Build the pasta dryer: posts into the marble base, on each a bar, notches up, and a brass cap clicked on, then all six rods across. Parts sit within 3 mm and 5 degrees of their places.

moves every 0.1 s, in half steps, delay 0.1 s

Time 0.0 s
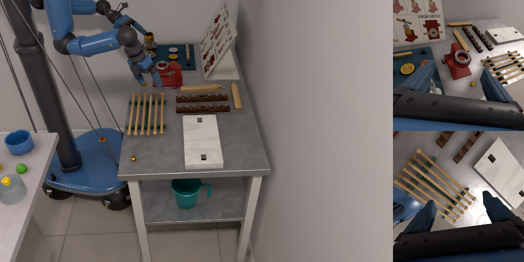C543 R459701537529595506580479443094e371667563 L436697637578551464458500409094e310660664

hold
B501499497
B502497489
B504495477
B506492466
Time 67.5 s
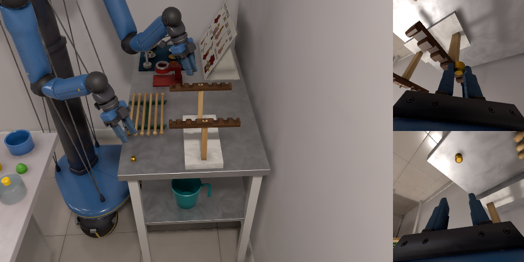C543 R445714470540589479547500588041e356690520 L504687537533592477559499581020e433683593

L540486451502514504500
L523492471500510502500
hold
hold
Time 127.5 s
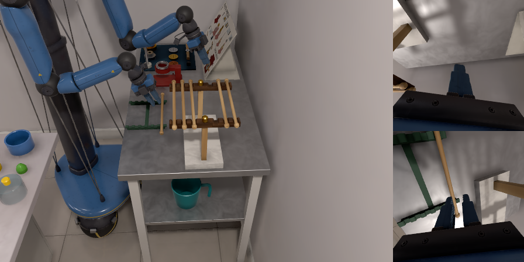C543 R463726538545589502589455505020e361689520 L519699578543589484537500593000e427687608

R487542546
R491526529
hold
hold
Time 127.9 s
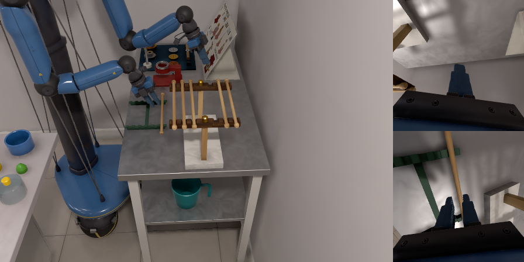C543 R461735547545589503589455506020e359690520 L519699578543589484537500593000e427687608

hold
R500500500
R502502500
R508516501
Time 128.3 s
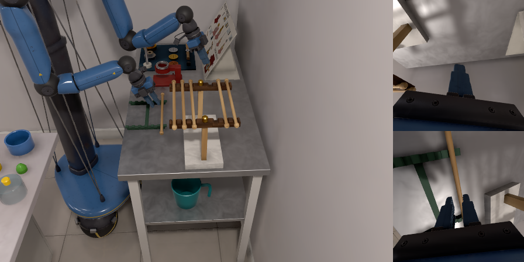C543 R461735547545589503589455505020e359690520 L519699578543589484537500593000e427687608

R518530500
R524542501
R526548501500502500500
R520540502
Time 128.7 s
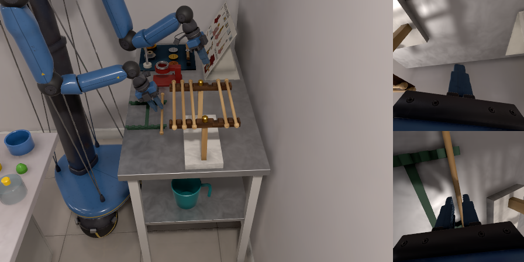C543 R465742547544590503589455505020e362689521 L519699578543589484537500593000e427687608

R514528500
R506512501
R500502500
hold
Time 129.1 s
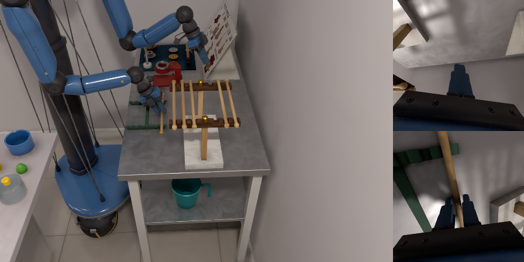C543 R468747547544590502589455505020e366689522 L519699578543589484537500593000e427687608

hold
R500500500500500500480
hold
hold
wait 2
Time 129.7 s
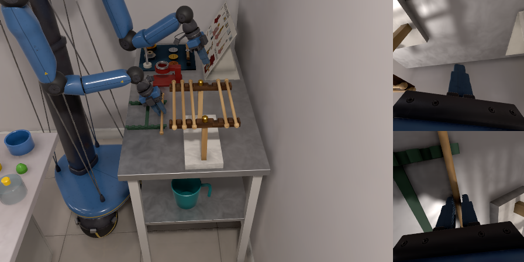C543 R468747547545590502589455505011e366689522 L519699578543589484537500593000e427687608

hold
R498496500
R490478497
R481456490
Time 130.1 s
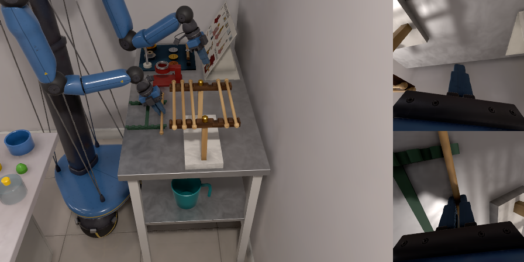C543 R468746547545590502589455505011e366689522 L519699578543589484537500593000e427687608

R477434475
R479422456
R483418444500500500500
R489416441
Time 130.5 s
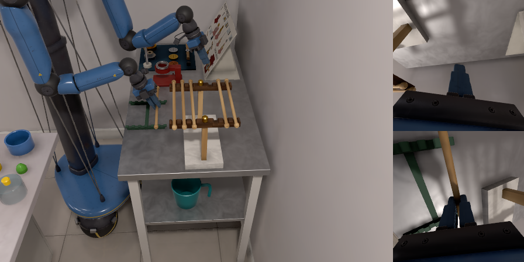C543 R463731540545589503589455505011e360689520 L519699578543589484537500593000e427687608

R497414440500500500500
R505414441
R513414444
R522414447
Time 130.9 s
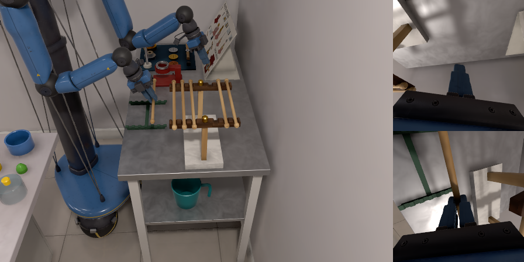C543 R462713527545589503589455505011e361689519 L519699578543589484537500593000e427687608

R534414449500500498500
R545416452
R557422459
R568428465
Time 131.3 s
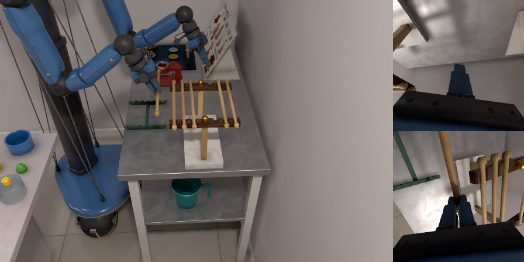C543 R470694517546589503589454505011e375688518 L519699578543589484537500593000e427687608

R577436470500500498500
R583444474
R587458473
R593472472498500498500
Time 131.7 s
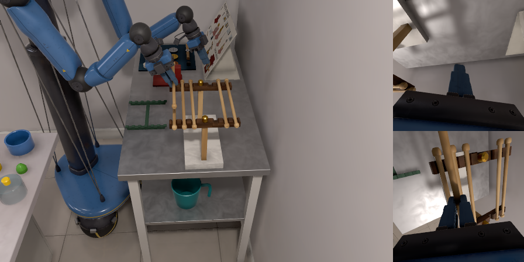C543 R488681510546589503589454505011e396681515 L519699578543589484537499593000e427687608

R596494474
R596514474
R590534477
R578546480
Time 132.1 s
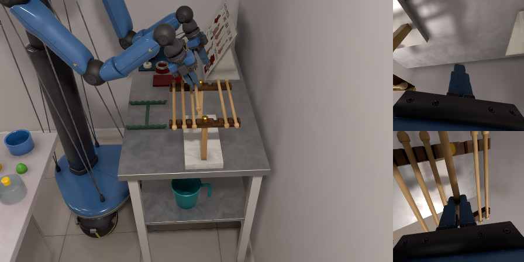C543 R509682504546589503589454505011e412671512 L519699578543589484537499593000e427687608

R559546487
R537536493
R518522498
hold
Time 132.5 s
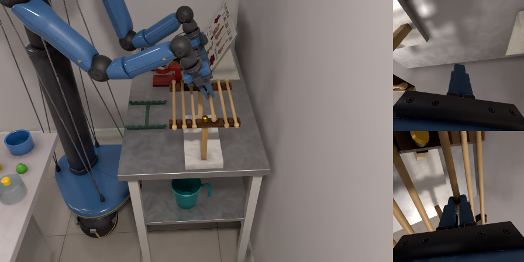C543 R520690502546589503588454505011e418665511 L519699578543589484537499593000e427687608

hold
hold
R508510499
R516520498502502498500
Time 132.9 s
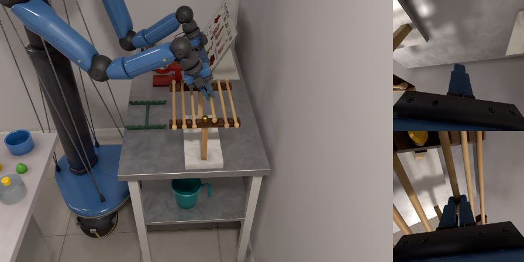C543 R521691502547588503588453505011e418665511 L519699578543589484537500593000e427687608

R512522499
R504520500
R500516500
R498514500
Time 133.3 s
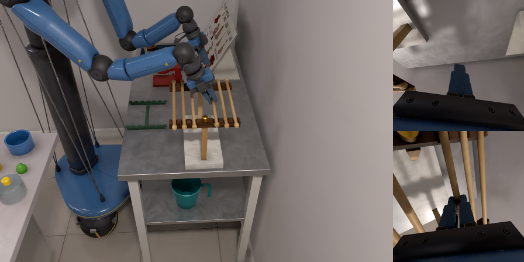C543 R523696501547588503588452504011e419665510 L519699578543589484537500593000e427687608

hold
hold
hold
hold
R500500500500500500510
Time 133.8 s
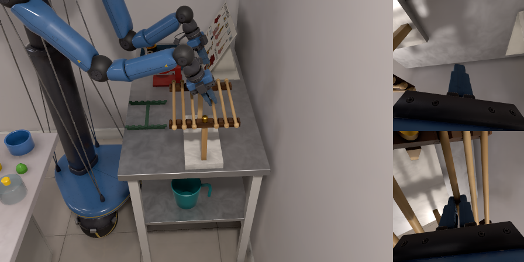C543 R523697501547588503588452504011e418665511 L519699578543589484537500593000e427687608

R500500500500500500509
hold
hold
R492486501
R478464499
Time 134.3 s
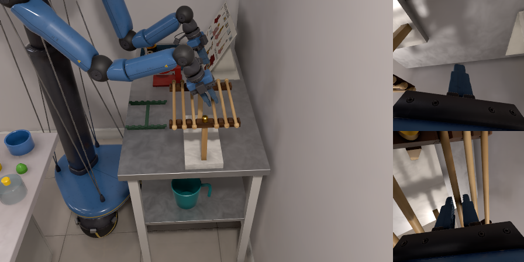C543 R523697501547588503588452504020e418665511 L519699578543589484537500593000e427687608

R453452496 L500498500500500500540
R424450491 L498498500500500500540
R406454487 L498498500500500500540
R395462485 L498500500500500500540
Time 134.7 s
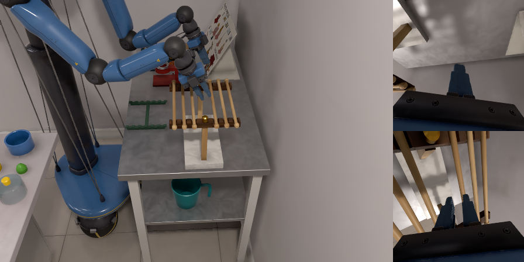C543 R513688500548588503588452504020e413670510 L519699578542589484537500593000e428687608

R391478483 L500500500500500500540
R391494483 L500500500500500500540
R391510485 L500498500500500500528
R393526485
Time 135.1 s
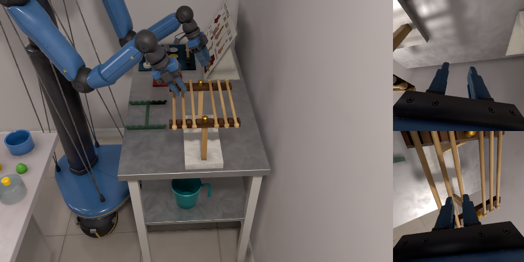C543 R490682497548588503588452504020e399679510 L519699578542589484537500593046e428687608

R393534485500500502540
R391534485
R393532485
R396528487
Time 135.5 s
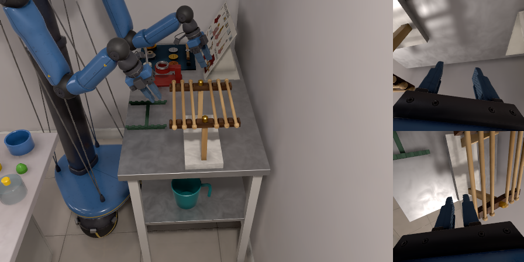C543 R467688494548588503588452504020e379687512 L519699578542589484537500593060e428687608

R408522487
R428516491
R455512493
R481506496
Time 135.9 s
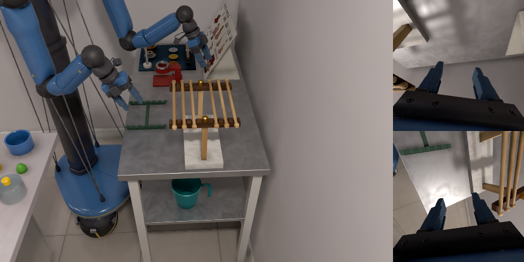C543 R447693491548588503588452504059e361689517 L519699578542589484537500593060e428687608

hold
hold
hold
hold
